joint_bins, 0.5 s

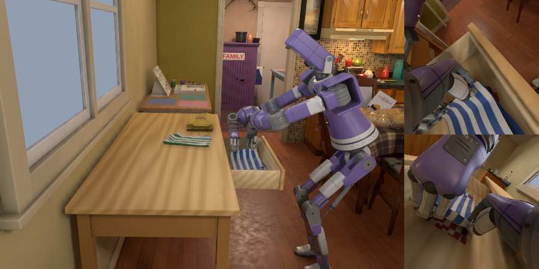R joints 73 35 -53 57 111 -70 -93, 528 -155 723, -1 28 -96, 1 96 28, 1, tips 16 42 122, 21 57 125, 4 58 125, -13 52 122. L joints 93 -1 -95 74 68 -58 -9, 422 -158 726, 0 28 -96, -6 96 28, 1, tips 17 -44 121, 21 -60 125, 4 -61 125, -13 -58 121. Torso joints 390. Base. Camera 746 1838 1450, 0 -95 -30, -100 -1 2

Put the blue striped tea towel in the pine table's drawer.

126 126 129 122 128 128 123 0 128 128 128 128 128 128 128 128 128 128 128 128 122 125 133 121 123 126 124 0 128 128 128 128 128 128 128 128 128 128 128 128 129 128 128 128
